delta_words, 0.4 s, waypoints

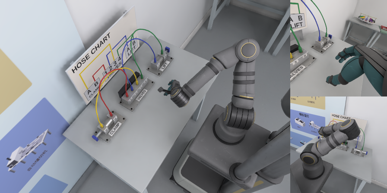R 54 969 604, -44 87 24, 49 1 87, 49, tips 12 8 105, 20 70 105, 6 71 105. Base. Camera 1152, -6 86 50, 100 7 0

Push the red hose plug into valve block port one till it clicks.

done
